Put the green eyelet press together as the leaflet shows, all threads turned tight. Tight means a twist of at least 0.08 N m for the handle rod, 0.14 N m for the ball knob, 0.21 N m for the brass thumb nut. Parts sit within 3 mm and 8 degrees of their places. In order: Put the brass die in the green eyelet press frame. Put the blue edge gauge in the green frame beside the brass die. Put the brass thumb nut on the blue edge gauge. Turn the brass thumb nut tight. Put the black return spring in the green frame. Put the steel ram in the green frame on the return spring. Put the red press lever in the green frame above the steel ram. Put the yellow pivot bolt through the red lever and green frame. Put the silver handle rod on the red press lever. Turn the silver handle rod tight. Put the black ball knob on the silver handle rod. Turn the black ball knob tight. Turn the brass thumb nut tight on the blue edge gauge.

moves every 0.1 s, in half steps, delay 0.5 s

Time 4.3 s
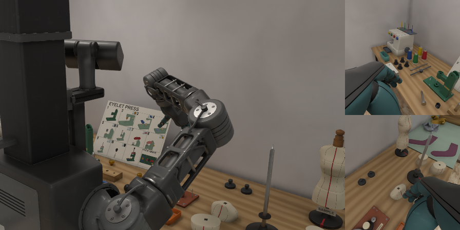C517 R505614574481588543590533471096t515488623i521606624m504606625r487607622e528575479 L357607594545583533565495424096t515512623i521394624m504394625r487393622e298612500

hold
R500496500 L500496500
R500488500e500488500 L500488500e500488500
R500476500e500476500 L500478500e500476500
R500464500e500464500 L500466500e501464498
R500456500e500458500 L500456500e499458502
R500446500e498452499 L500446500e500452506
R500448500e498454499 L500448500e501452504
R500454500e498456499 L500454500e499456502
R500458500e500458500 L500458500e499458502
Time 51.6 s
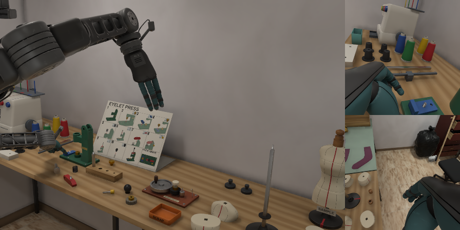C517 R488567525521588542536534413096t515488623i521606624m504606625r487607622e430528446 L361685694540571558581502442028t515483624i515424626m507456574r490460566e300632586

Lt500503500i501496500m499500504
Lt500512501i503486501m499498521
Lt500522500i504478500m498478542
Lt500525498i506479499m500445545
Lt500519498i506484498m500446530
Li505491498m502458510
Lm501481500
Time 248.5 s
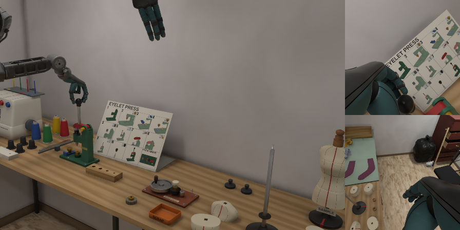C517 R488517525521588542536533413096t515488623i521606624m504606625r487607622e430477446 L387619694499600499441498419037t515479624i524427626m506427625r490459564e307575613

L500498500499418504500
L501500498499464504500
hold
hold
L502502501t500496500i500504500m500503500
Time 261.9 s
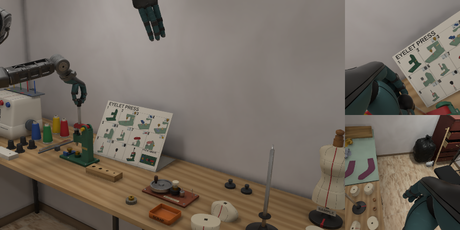C517 R488517525521588542536534413096t515488623i521606624m504606625r487607622e430478446 L387620694498600499454499411024t519473624i523433625m506435624r490457556e311579611

L501500498500552500500t493482494
L501500498500550500500
L500500500499534497500
hold
Lt490483494
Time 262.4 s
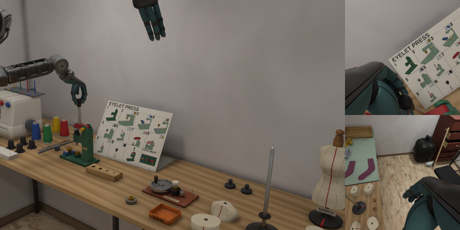C517 R488517525521588542536533413096t515488623i521606624m504606625r487607622e430478446 L387620694498600499445498417024t519473624i523433625m506434625r490457556e309578611

hold
L501500498500506500500t488483494
L501500498500532500500
L501500498500554500500
L500500500500544500500
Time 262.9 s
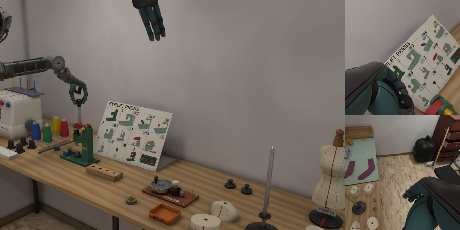C517 R488517525521588542536533413096t515488623i521606624m504606625r487607622e430478446 L387620694499600499424499435024t520473624i523433625m505435625r490457556e306572615

L501500498
Lt503485496i499514497
hold
Lt504489498i499510498
Lt501496499i499503499m500501500
Lt499500499i499498499m500498500
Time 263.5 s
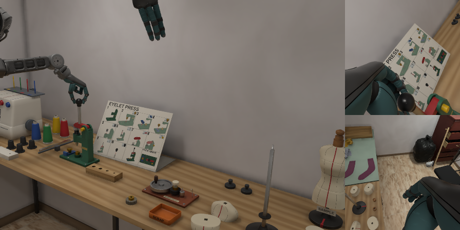C517 R488517525521588542536534413096t515488623i521606624m504606625r487607622e430478446 L387620694499600500410499456019t508470623i523433625m506438624r490457556e305569619

Lt499503499i499496499m500496500
Lt499504500i500495500m500495500
Lm500496500
Li500499500
Lt501500500
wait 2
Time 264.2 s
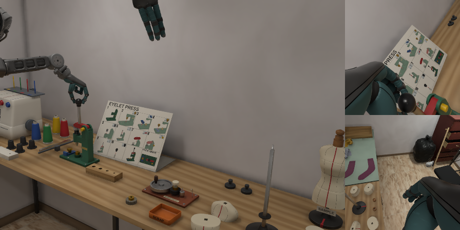C517 R488517525521588542536533413096t515488623i521606624m504606625r487607622e430478446 L387620694499600499409499458022t507472622i523432625m506438623r490457556e305569619

Lt509501502i500503501m500501502r500503510
Lt509502502
L500500500500502500500i500504500m500502501
Li500506499m500504500
Li500506500m500505500
Li500502500m501500500
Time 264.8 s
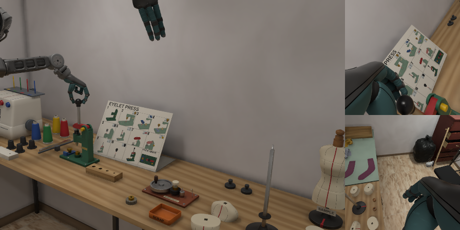C517 R488517525521588542536533413096t515488623i521606624m504606625r487607622e430478446 L387620694499600499409499458029t506476622i523430625m506434623r490457556e305569619

L500502500500502500500t501489498i500502499m500502499
L500502500500506500500t502480496i499505498m500505497r500500497
L500500500500526500500t503474493i499509497m499510496
L501500498500550500500t503477494i499510497
L502500501500564500500t502477493i499512496m499512495r500500497
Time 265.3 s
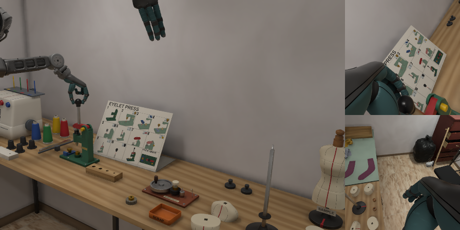C517 R488517525521588542536533413096t515488623i521606624m504606625r487607622e430478446 L387620694499600499409499459028t514479625i523435625m506437625r490460566e305568620

L500500500500562500500t500478493i498513496m500511496
L501498498500540500500t497477493m500509496r500500497
Lt494477493m500508497r500499497
L501500498t491477493m500507497
hold
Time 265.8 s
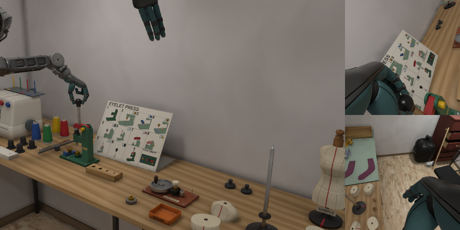C517 R488517525521588542536533413096t515488623i521606624m504606625r487607622e430478446 L387620694499600500403499476023t516475624i524435625m506437625r490460563e307567622

Lt493483495i499510497m500505498r500500499
Lt497494499i500503499m500502499
Lt500501500i500499500m500499500r500500501
Lt500503500i500497500m500497500
Lt500505500i500495500m500495500
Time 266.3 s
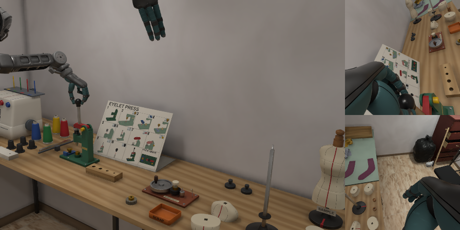C517 R488517525521588542536533413096t515488623i521606624m504606625r487607622e430478446 L387620694499600500400499505022t522474624i523435625m506440624r490459558e311565627

Lt496510500i500489500m500484501r500501503
Lt495510499i500491500m501483500r500501505
Lt495504500m501489501r500501505
Lt496500500i501499500m501497500r500500504
Lt498498500
Lt499498500r500500502
hold
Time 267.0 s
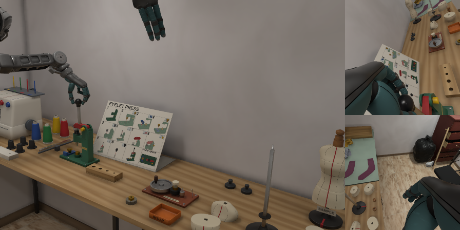C517 R488517525521588542536533413096t515488623i521606624m504606625r487607622e430478446 L387620694499600500400499505034t521480625i523428625m505433625r490459559e311565627

hold
L500500500500502500500t499495500i500505500m500505500
hold
Li500505500m500505500
Lt500496500i500505500m500505500
Lt500496500i500505500m500505500
Lt500496500i500505500m500505500
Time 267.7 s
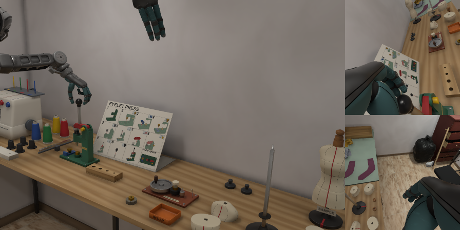C517 R488517525521588542536533413096t515488623i521606624m504606625r487607622e430478446 L387620694499600500400499505046t516484624i524423625m506422625r490460566e311565627

Lt500496500i500505500m500505500
L500500500500502500500t500496500i500505500m500505500
Lt500499500i500501500m500501500
Lt501488497i499505498m500505498r500500499
Lt502476493i498510497m499510496r500500497
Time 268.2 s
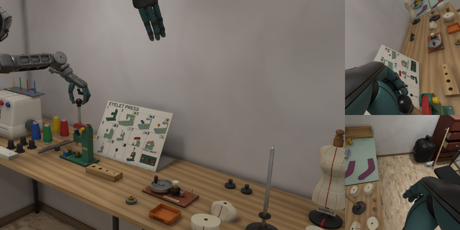C517 R488517525521588542536533413096t515488623i521606624m504606625r487607622e430478446 L387620694499600500400499506032t515478624i524431625m506430625r490460566e311565628

L500502500499504502500t503469489i497515495m499515494
L501500498500522500500m499514494r500500497
L499500497500542500500t503470489i498516495m500516494r500500497
L499500497500556500500m500515494
L499500497500560500500t500470489i498517495r500500497
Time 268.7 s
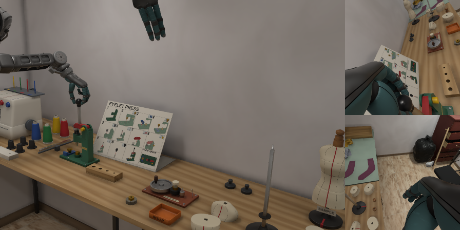C517 R488517525521588542536533413096t515488623i521606624m504606625r487607622e430478446 L387620694499600500400499507025t515474624i524434625m506433625r490460566e311565628

L499500497500558500500m500512495r500499497
L499500497499552502500t493470488
L499500497499534502500t490471488r500499497
hold
Lt485472489i499518494m501509496r500499498
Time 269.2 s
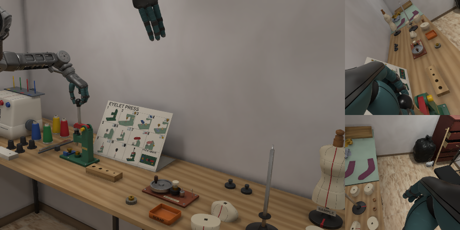C517 R488517525521588542536533413096t515488623i521606624m504606625r487607622e430478446 L387620694499600500407499537022t521473624i524435625m506437625r490460561e316563632

L499498497
Lt492479493i499514496m501507497
Lt495493498i499505499m500502499
Lt500501500i499499500m500499500r500501501
Lt499503500i499497500m500497500
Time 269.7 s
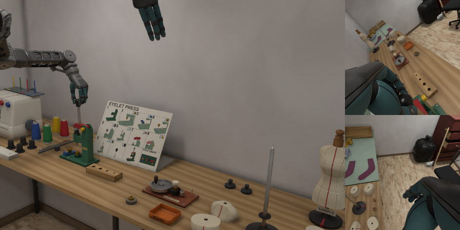C517 R488517525521588542536533413096t515488623i521606624m504606625r487607622e430478446 L387620694499600501422499562019t526471624i523434626m505439624r490458556e323559638

Lt499504500i499495500m500495500
Lt493514500i500485499m501484500r500501504
Lt490516500i501488499m501481500r500501506
Lt491510500i501493499m501487500
Lt494502500m501496501r500500505
hold
Lr500500503
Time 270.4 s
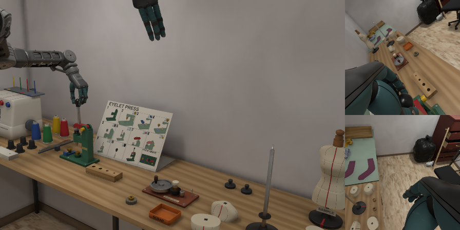C517 R488517525521588542536533413096t515488623i521606624m504606625r487607622e430478446 L387620693498600501422498563026t527474624i522431626m505435624r490459557e323559638

Lt499499500m500501500
hold
hold
L500480500t499495500i500504500m500505500
L492462499
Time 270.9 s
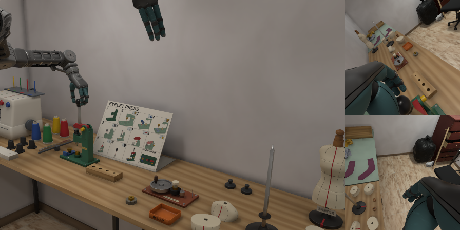C517 R488517525521588542536533413096t515488623i521606624m504606625r487607622e430478446 L387620693498600501423498563051t516486624i523420625m506419625r490460564e323559638

L461458496500496500500i500504500m500505500e459490489
L427472493500486500500t500499500i500501500m500501500e436498469
L405502495500462500500t501491499i500504500m500505499r500500498e424516448
L407532502500440500500t500498500i500501500m500502499r501500500
L432564510500430500500t501491499i500505500m500506499r500499498
L461580517500426500500t500503501i500500501m500499501r500500501
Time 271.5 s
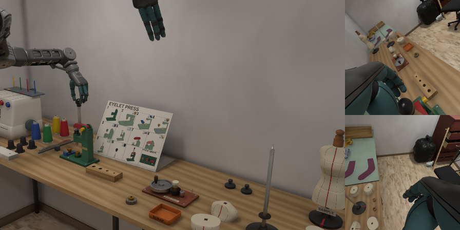C517 R488517525521588542536533413096t515488623i521606624m504606625r487607622e430478446 L386616693498600501423498563044t515482624i523423625m506424625r490460566e322558638

L483586522500426500500
L489586522500426500500
L493584521502426501500
L495582522503424499500
L500582519503424499500
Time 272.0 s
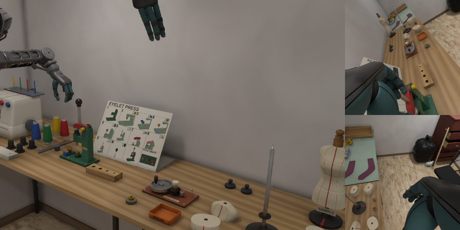C517 R488517525521588542536533413096t515488623i521606624m504606625r487607622e430478446 L365621694498600500403498524031t515475624i523428625m506429624r490460565e305565622

L507584519502424501500
L515586519502426501500
L521588519502426501500
L527592519502428501500
L532592519502434501500
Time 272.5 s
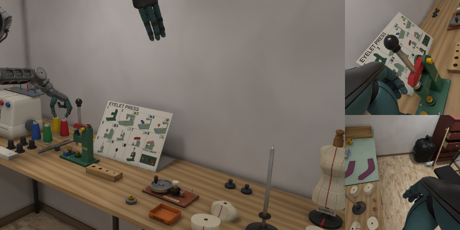C517 R488517525521588542536533413096t515488623i521606624m504606625r487607622e430478446 L362641699498600499407498463037t515479625i523426626m506427626r490460566e305574613

L527584513502448501500
L518574508502464501500
L510560503502480501500
L506548502
L501536503
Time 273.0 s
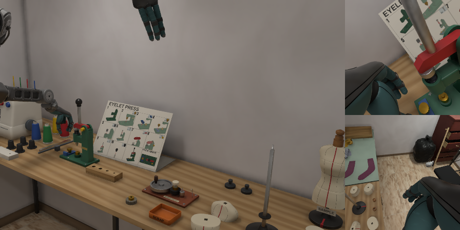C517 R488517525521588542536533413096t515488623i521606624m504606625r487607622e430478446 L366667704499600499456498410037t515479625i523426626m506427626r490460566e324589606

L499528502
L500516500
hold
hold
hold
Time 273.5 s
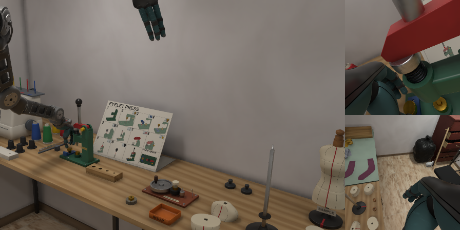C517 R488517525521588542536533413096t515488623i521606624m504606625r487607622e430478446 L369682705500600499478499403037t515479625i523426626m506427626r490460566e337592607

L500502500t500494500i500507500m500506500
hold
L500502500500502500500t500494500i500508500m500506500
Lt500495500i500508500m500506500
L498502499t500500499i500507500m500506500
L500502500500502500500i500503499m500506499
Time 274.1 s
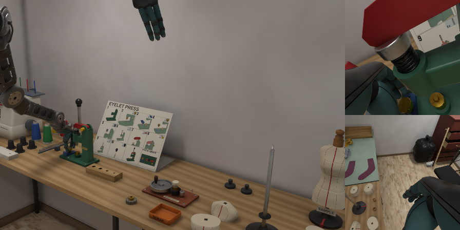C517 R488517525521588542536533413096t515488623i521606624m504606625r487607622e430478446 L369686706500600499477499403037t515479625i523426626m506427626r490460566e339591609

Lt500493498i500506498m500503498
L501502498498504499500t501479495i499510497m500507497r500499498
L501500498498518499500t503469490i498516495m500511495r500500497
L503500499500536500500t503468488i497517494m499514494
L503500499500546500500i497518493m499515493r500500497
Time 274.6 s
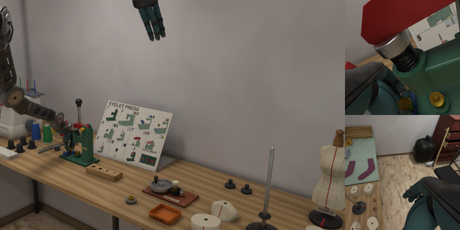C517 R488517525521588542536533413096t515488623i521606624m504606625r487607622e430478446 L369686706500600500476499403023t515474625i524436627m506436626r490460566e339591610

L503500499500546500500r500500497
L503500499500544500500i497519493
L503500499500540500500t497470488m501512495r500500497
L503500499499526497500
hold
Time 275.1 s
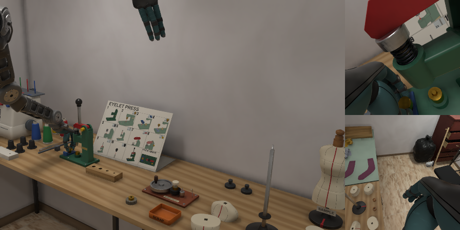C517 R488517525521588542536533413096t515488623i521606624m504606625r487607622e430478446 L369687706499600499460499409018t518471624i524437626m505438625r490460563e336588613

L503500497500502500500t492470488r500499498
hold
hold
Lt494477492i497514495m500508496r500499499
Lt497492498i499505499m500503499r500500501
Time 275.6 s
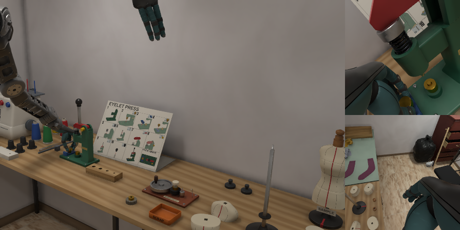C517 R488517525521588542536533413096t515488623i521606624m504606625r487607622e430478446 L369686706500600499434499425017t523470624i525437626m505440625r490460559e337583621

Lt500501500i500499500m500499500
Lt500503500i500497500m500497500r500501501
Lt500505500i500495500m500495500
Lt496509500i499489499m501489500r500501503
Lt493510500i499492499m501489500r500501505
Lt491509500i499496499m501493500r500501506
Lt492506500m501499500r500500505
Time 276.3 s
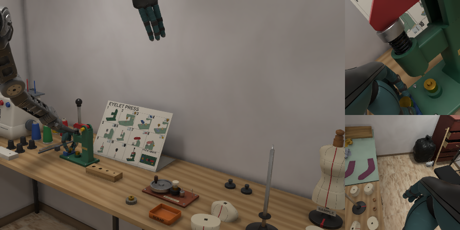C517 R488517525521588542536533413096t515488623i521606624m504606625r487607622e430478446 L369686706499600499434499425020t523472624i525436626m505438625r490459558e337583621

Lt494503500
Lt496501500
Lt497500500r500500501
Lt499499500
Lt499498500
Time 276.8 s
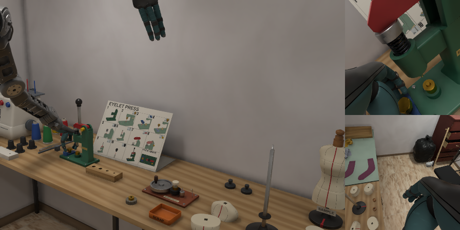C517 R488517525521588542536533413096t515488623i521606624m504606625r487607622e430478446 L369686706499600499434499425040t516482624i524427625m506426625r490460563e337583621

Lt500498500
Lt502494500i499502500m500501500
L500498500t503494500m500502500
L502496501500498500500t503485498i499506499m500506498r500500497
L502498501500482500500t503479495i499510498m499511497e491512482
L500498500500464500500t502484496m499508498r500500497e494522467
L502498501500452500500t500505501i501496501m500496502r500500502e502528461
L503498503500448500500t500509502i501494501m501493502
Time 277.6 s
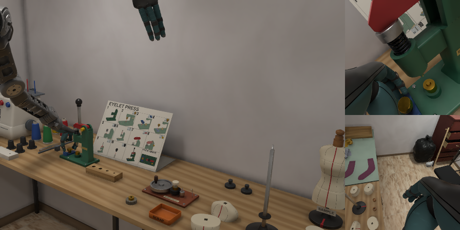C517 R488517525521588542536533413096t515488623i521606624m504606625r487607622e430478446 L369686706499600499434498425038t513482624i524428625m507428625r490460566e337583621

L501498503500448500500t502510502i501494501m501493502
L497500501502456501500t501505501i500498501m500497501
L497500501502476501500t501500500m499500500
Lt500498500m500501500
hold
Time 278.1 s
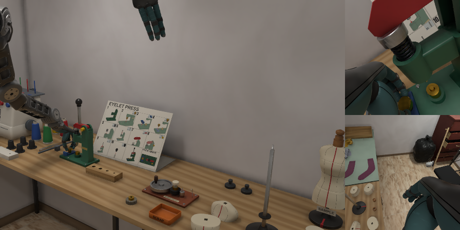C517 R488517525521588542536533413096t515488623i521606624m504606625r487607622e430477446 L369686706499600498455498411025t514473623i523433625m506433624r490460564e336587615

L501502498500500500500
Lt500494500i500507500m500506500
L501502498
L500502500t500494500i500507500m500506500
L500504500500502500500t500495500i500507500m500506500
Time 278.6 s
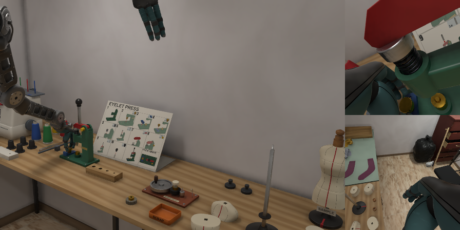C517 R488517525521588542536533413096t515488623i521606624m504606625r487607622e430478446 L369686706499600499479498402034t515478625i524429626m506429626r490460566e340591609

Lt500500499i500502499m500506499
Lt500498499i500503499m500501499
Lt501486496i499507497m500504497r500500499
L501502498498502499500t502475492i498513496m499509495r500500497
L501502498498510499500t502471490i497515495m499513495
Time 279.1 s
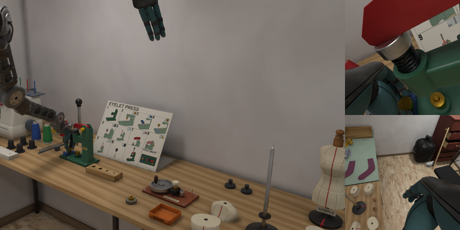C517 R488517525521588542536533413096t515488623i521606624m504606625r487607622e430478446 L369686706499600499479498402023t515473625i524435626m506435626r490460566e340591609

L501500498500524500500t503472490i497516495r500500497
L499500497500536500500t503471489i497517494m500513495r500500497
L499502497500542500500t502469488i497518494m500513494
L499502496498542499500t500470488i497519493r500500497
L499502496498540499500r500499497
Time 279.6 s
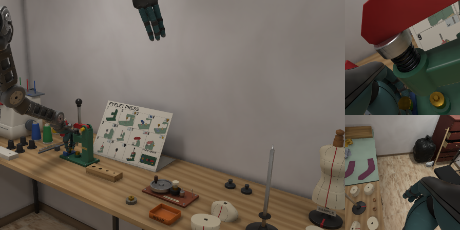C517 R488517525521588542536533413096t515488623i521606624m504606625r487607622e430478446 L369687706500600498477498403019t515472624i524437626m506437625r490460564e340591610

L501500496500532500500
L502500494500518500500t494471488m500511495r500499498
hold
Lt491472488r500499498
hold
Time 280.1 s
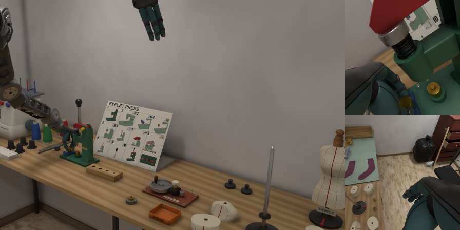C517 R488517525521588542536534413096t515488623i521606624m504606625r487607622e430478446 L368686706499600498447498415018t521470624i524435626m506439625r490460560e335585617

L502502494498506499500t490472488r500499499
L500500494498516499500
L501500492498520499500t489472488r500499500
hold
Lt488473488i497522492
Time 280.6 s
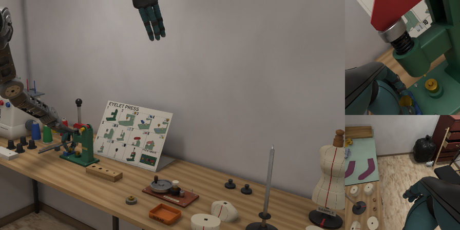C517 R488517525521588542536533413096t515488623i521606624m504606625r487607622e430478446 L368686706499600499438498421017t523469624i524435626m506439625r490458557e336584619

hold
hold
Lt496485495i499513496m500506497
Lt500498500i500501500m500501500
Lt501502500i500498500m500498500
